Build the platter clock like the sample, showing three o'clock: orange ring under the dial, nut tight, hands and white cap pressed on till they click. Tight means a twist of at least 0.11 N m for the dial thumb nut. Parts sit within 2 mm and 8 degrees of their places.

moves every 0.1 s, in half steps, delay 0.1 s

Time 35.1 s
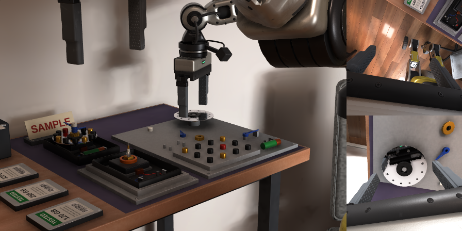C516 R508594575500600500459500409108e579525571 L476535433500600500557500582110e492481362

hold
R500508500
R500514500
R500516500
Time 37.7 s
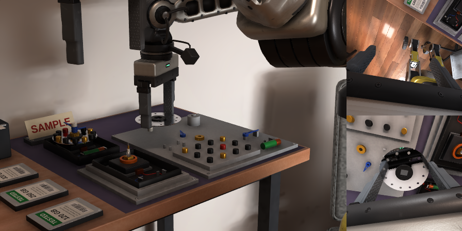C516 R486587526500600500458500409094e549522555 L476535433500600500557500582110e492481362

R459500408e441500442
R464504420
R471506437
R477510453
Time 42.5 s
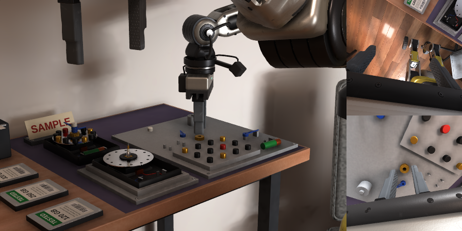C516 R511598547500600500484500401030e577526571 L476535433500600500557500582110e492482362

hold
hold
hold
R499506499
R499514499
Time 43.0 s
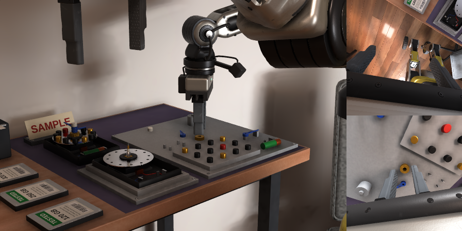C516 R511599548500600500484500401030e577526571 L476535433500600500557500582110e492482362

R499518499
R500516500
R500510500
R500504500
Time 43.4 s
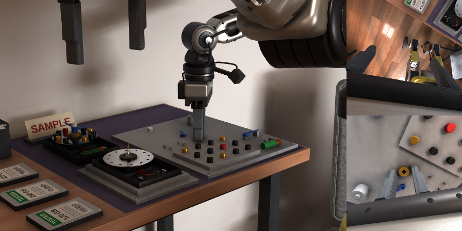C516 R511602547500600500484500401030e576527570 L476535433500600500557500582110e492482362

hold
R500500500500500500486
hold
hold
hold
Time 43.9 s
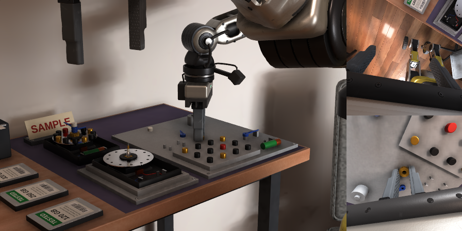C516 R511602547500600500484500401020e576527570 L476535433500600500557500582110e492482362

hold
R500496500500500500493
R497490497500500500504
R488472484500496500500
R475456469500490500500
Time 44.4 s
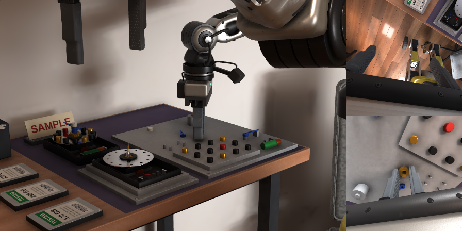C516 R510600546500600500485500401020e575526570 L476535433500600500557500582110e492482362

R461452449500486500500
R447458434500484500500
R441466424500484500500
R440472423500484500500
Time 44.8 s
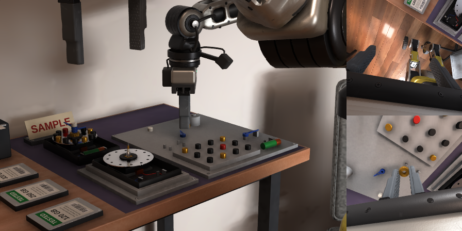C516 R501591535500600500495500400020e567524567 L476535433500600500557500582110e492482362

R440476423500484500500
R440480423500484500500
R440484423499484501500
R442488426499484501500
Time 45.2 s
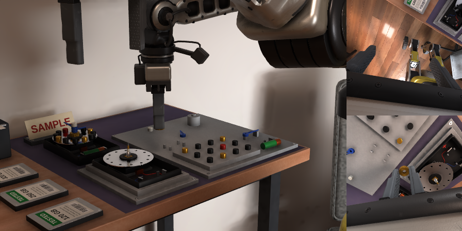C516 R486586516500600500508500400020e547522554 L476535433500600500557500582110e492481362

R450492435500486500500
R457496445500490500500
R467504460500492503500
R478510472500494503500
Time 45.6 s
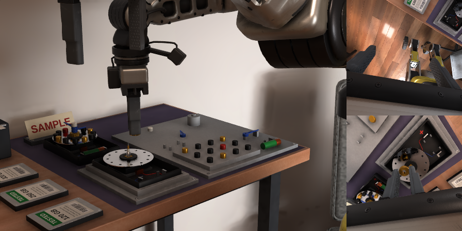C516 R477585505501600500516500401020e538522545 L476535433500600500557500582110e492481362

R490512485500496500500
R496510496
R499508501
hold
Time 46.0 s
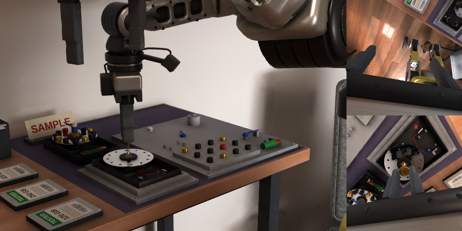C516 R475587502500600500519500402020e536524541 L476535433500600500557500582110e492482362

R500502500
hold
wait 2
R500504500
R497508500
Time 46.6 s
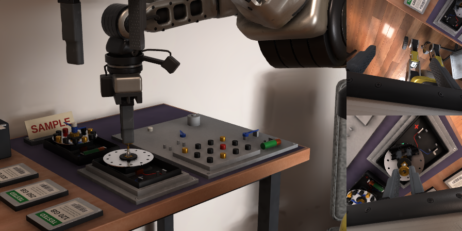C516 R475588502500600500519500402020e536524541 L476535433500600500557500582110e492482362

R497516500
R500522500
R500522500
R500516500
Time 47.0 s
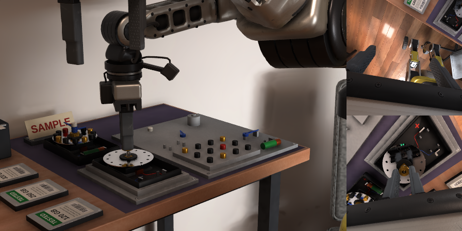C516 R475591502500600500519500402020e535526540 L476535433500600500557500582110e492482362

R500510500
R500510500
R500514500
R500514500
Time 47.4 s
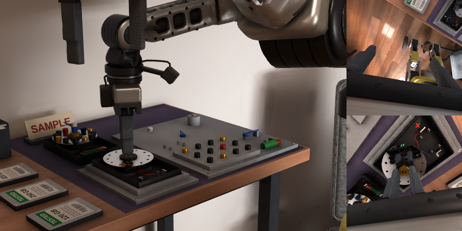C516 R475594502500600500519500402021e535527540 L477535433500600500557500582110e492482362

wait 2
R500502500
R500498500
R499498501
R497500500
R497502500
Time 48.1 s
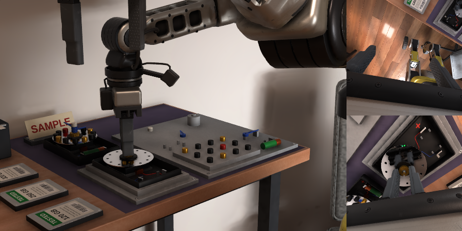C516 R475594502500600500519500402020e535527540 L476535433500600500557500582110e492482362

R497504500
hold
hold
R497504500501544501500
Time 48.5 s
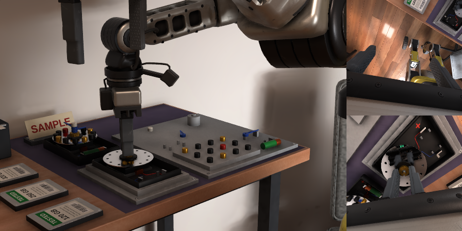C516 R475594502501600500519500402020e535528539 L477535433500600500557500582110e492482362

R497504500501588501500
R497504500500606500500e499498499
R497504500499608501500
R497504500500608503500
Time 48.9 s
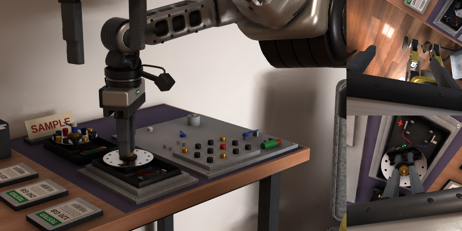C516 R475594502501600500459501409020e535527539 L477535433500600500557500582110e492482362

R496504498501608501500
R497504497500608500500
R497504497500610503500
R496504498500610503500
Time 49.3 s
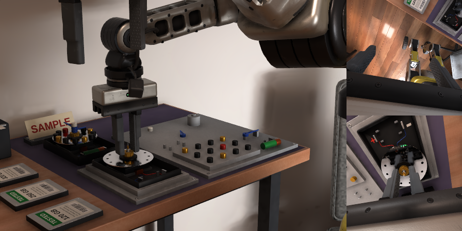C516 R475594502501600501410501456020e535527539 L477535433500600500557500582110e492482362

R495504497500608503500
R495504497500608503500
R495504497500608503500
R495504497500608503500
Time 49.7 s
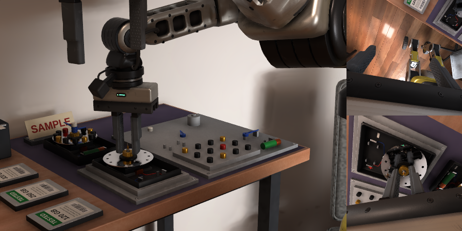C516 R476594502501600501410501543020e535527540 L477535433500600500557500582110e492482362

R492504497500608503500
R492504497500610503500
R493504498500610503500
R494504500500608503500e501496501
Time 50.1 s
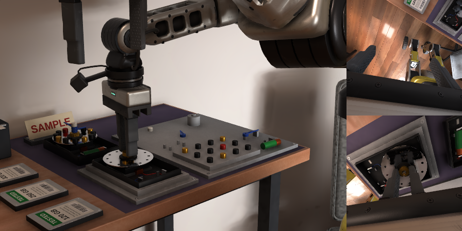C516 R476594502501600500458500591020e535528539 L477535433500600500557500582110e492482362

R493504501500608503500
R493504501501608501500
R493502501501610501500
R494502500501610501500
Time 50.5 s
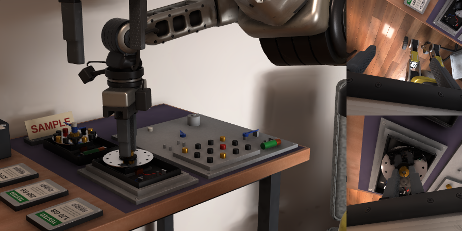C516 R475594502501600500536500593020e535527539 L477535433500600500557500582110e491481362

R494502500501608501500
R494502500501608501500
R494502500501608501500
R494502500500608503500
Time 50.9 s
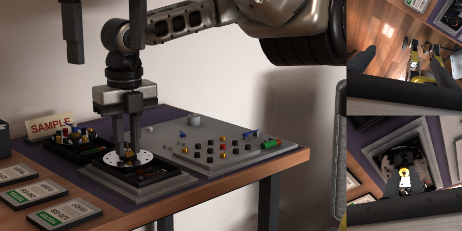C516 R475594502501600500592499540020e535528539 L477535433500600500557500582110e491481362

R496502501500610503500
R496502501501610501500
R496502501501602501510
R496504501501564501508
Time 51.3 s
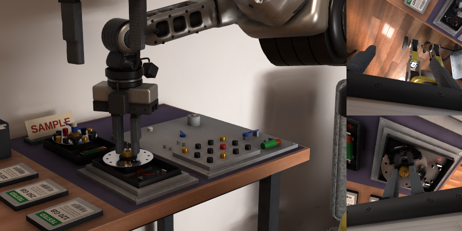C516 R475594502501600500592499462020e535528540 L477535433500600500557500582110e491481362

R496502501500524500500
R499500499
hold
hold
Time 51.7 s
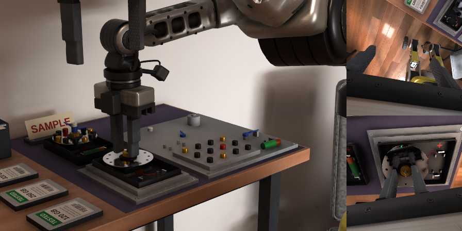C516 R475594502500600500578500437028e535528539 L476535433500600500557500582110e491481362

hold
R500500500500454500500
R500500500500408500500
R500500500500390500500
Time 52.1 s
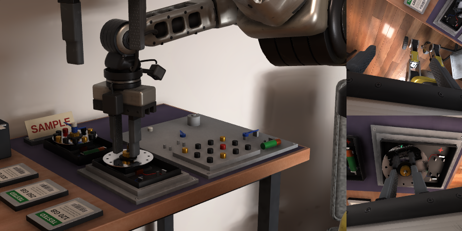C516 R475594502500600500590500457028e535528539 L476535433500600500557500582110e491481362

R500500500499390501500
R500500500499390501500
R500500500500388500500
R500500500500388500500
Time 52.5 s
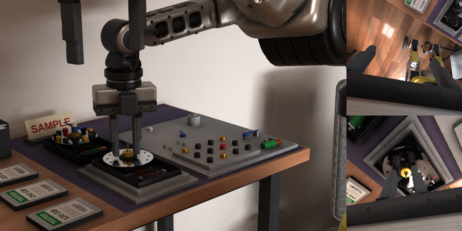C516 R475594502500600500589500546028e535528539 L476535433500600500557500582110e491481362

R500500500500388500500
R501500501500390500500
R500500500500390500500
R500500500500388500500
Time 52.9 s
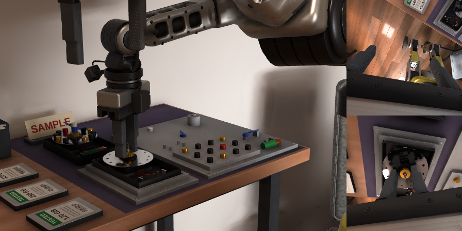C516 R475594502500600500527500596028e535528539 L476535433500600500557500582110e491481362

R500500500500388500500
R500500500500388500500
R500500500500388500500
R500500500500390500500
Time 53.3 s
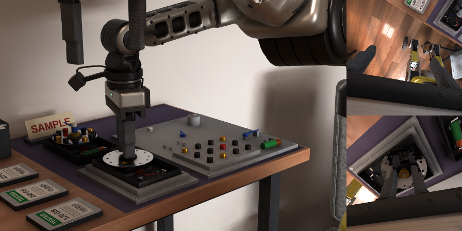C516 R475594502500600500456500590028e535528539 L476535433500600500557500582110e491481362

R500500500500390500500
R500500500499388499500
R500500500499388499500
R500500500499390501500
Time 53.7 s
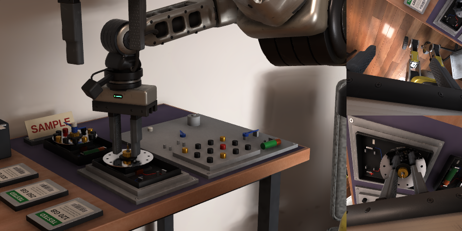C516 R475594502500600500404500528028e535527539 L476535433500600500557500582110e491481362

R500500500499390501500
R500500500500388500500
R500500500500388500500
R500500500500388500500
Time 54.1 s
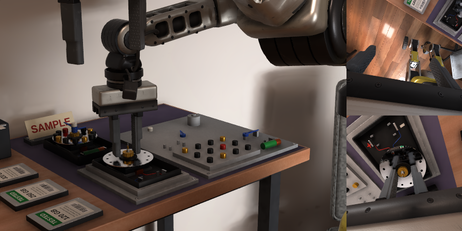C516 R475594502500600500420500440028e535527540 L476535433500600500557500582110e491481362

R500500500500390500500
R500500500500390500500
R500500500500396500500
R500500500500434500500
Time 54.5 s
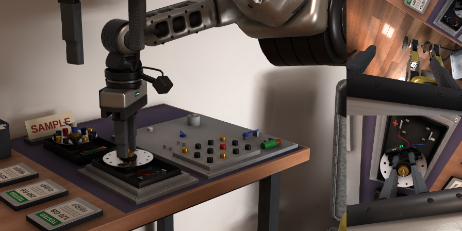C516 R475594502500600500479500402028e535527540 L476535433500600500557500582110e491481362

R500500500500476500500
hold
R500500500500500500488
hold
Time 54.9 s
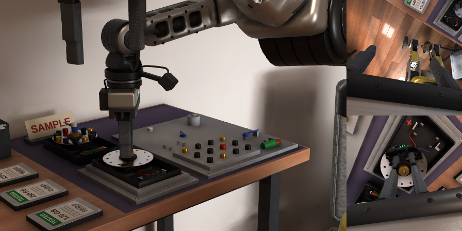C516 R475594502500600500499500400028e535527540 L476535433500600500557500582110e491481362

hold
hold
R500500500500508500500
R500500500500546500493
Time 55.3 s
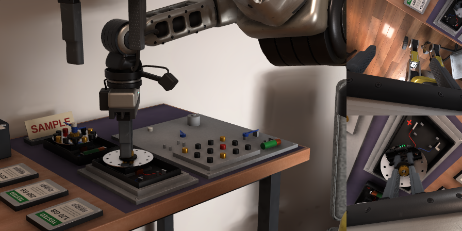C516 R475594502500600500498500400020e535527540 L476535433500600500557500582110e491481362

R500500500501588499504
R500500500500608500500
R499500499500610500500
R499500499500610500500
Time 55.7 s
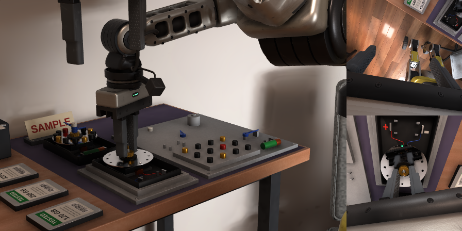C516 R475594502500600500439500421020e535527539 L476535433500600500557500582110e491481362

R497500497500612500500
R497500497500612503500
R497502497500612503500
R496502496500612503500e501496501
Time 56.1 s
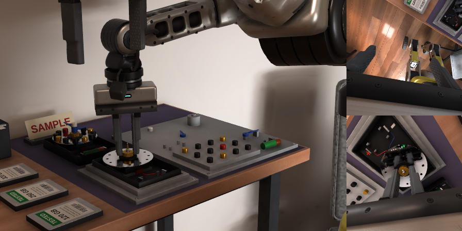C516 R475594502501600501400501491020e535528539 L477535433500600500557500582110e491481362

R495502497500612503500
R495502497500610503500
R495502497500610503500
R494504500500612503500
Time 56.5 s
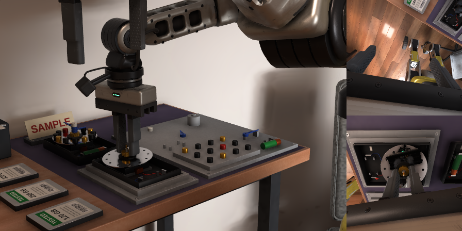C516 R475594502501600500426500567020e535527539 L477535433500600500557500582110e492482362

R494504500500612503500
R494504500500612503500
R493506501501612501500
R494506502500612500500
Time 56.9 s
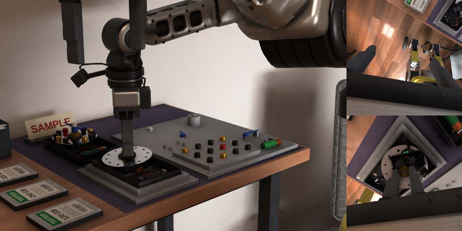C516 R475594501500600500499500600020e535527540 L477535433500600500557500582110e492482362

R494504502501612501500
R496504501500612503500
R496504501500612503500
R496504501501612501500
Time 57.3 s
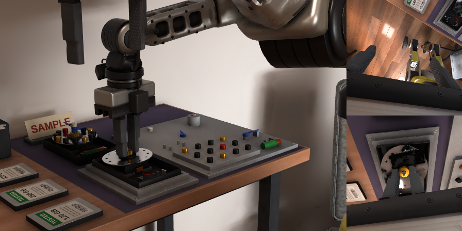C516 R475594501500600500573500568020e535528539 L477535433500600500557500582110e492482362

R496502501500612500500
R496502501500612500500
R496502501501612501500
R496502501501612501500
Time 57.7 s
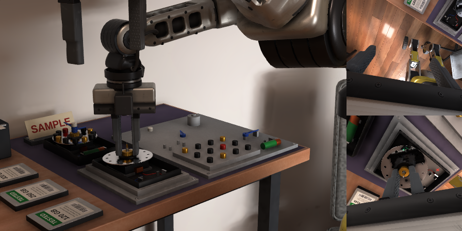C516 R475594502501600500600499492020e535528539 L477535433500600500557500582110e492482362

R496502501501604501510e499496499
R496500501500566503508
R500500500
hold
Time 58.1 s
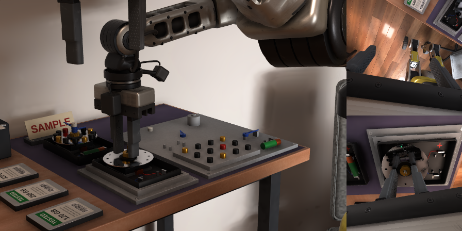C516 R475595502500600500577500437028e535528539 L476535433500600500557500582110e492481362

R500500500
hold
hold
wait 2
R500500500500454500500
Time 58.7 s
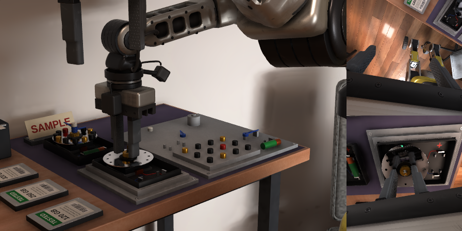C516 R475595502500600500578500437028e535528540 L476535433500600500557500582110e492481362

R500500500500408500500
R500500500500390500500
R500500500500390500500
R500500500500390500500
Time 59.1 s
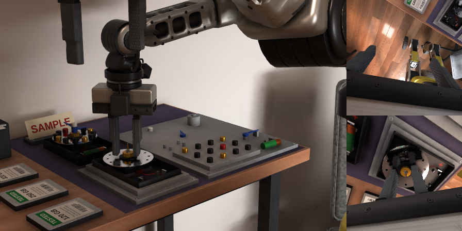C516 R475595502500600500600500506028e535528540 L476535433500600500557500582110e492481362

R500500500500388500500
R500500500500388500500
R500500500500388500500
R500500500500388500500
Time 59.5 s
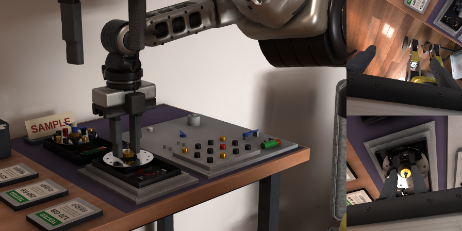C516 R475595502500600500563500578028e535528539 L476535433500600500557500582110e492481362

R500500500500388500500
R500500500500390500500
R500500500500390500500
R500500500500388500500
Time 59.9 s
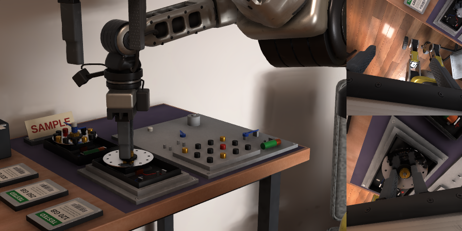C516 R475595502500600500496500600028e535528539 L476535433500600500557500582110e492481362

R500500500500388500500
R500500500500388500500
R500500500500388500500
R500500500499388499500
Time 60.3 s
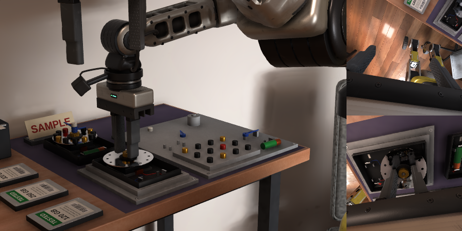C516 R475595502500600501423500564028e535528539 L476535433500600500557500582110e492481362

R500500500499390499500
R500500500499390501500
R500500500499388501500
R500500500500388500500
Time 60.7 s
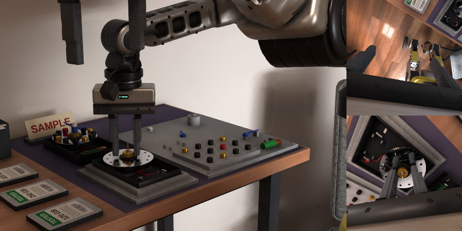C516 R475595502500600500401500487028e535528539 L476535433500600500557500582110e492481362

R500500500500388500500
R500500500500388500500
R500500500500390500500
R500500500500390500500
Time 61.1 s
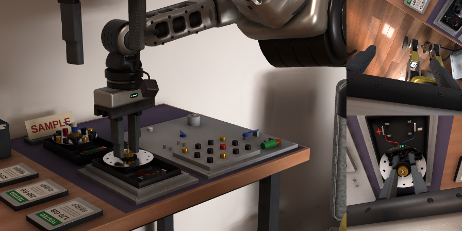C516 R475595502500600500443500418028e535528540 L476535433500600500557500582110e492481362

R500500500500396500500
R500500500500434500500
hold
hold
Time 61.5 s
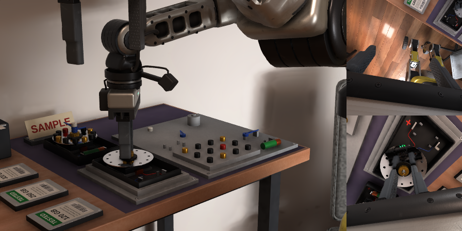C516 R475595502500600500499500400028e535528540 L476535433500600500557500582110e492481362

R500500500500500500488
hold
hold
R500500500500500500493
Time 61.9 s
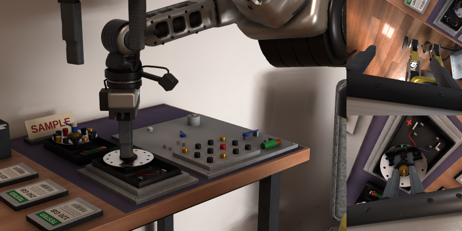C516 R475595502500600500499500400020e535527540 L476535433500600500557500582110e492481362

R500500500500508500500
R500500500500546500500
R500500500500588500504
R500500500500608500500
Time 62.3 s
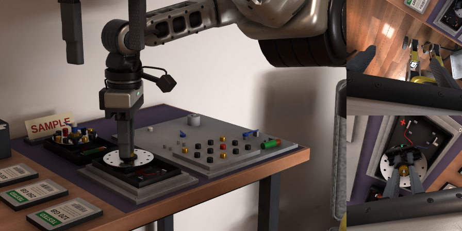C516 R475595502500600500476500403020e535527540 L476535433500600500557500582110e492481362

R499500499500610500500
R499502499500610500500
R497502497500612500500
R497502497499612501500
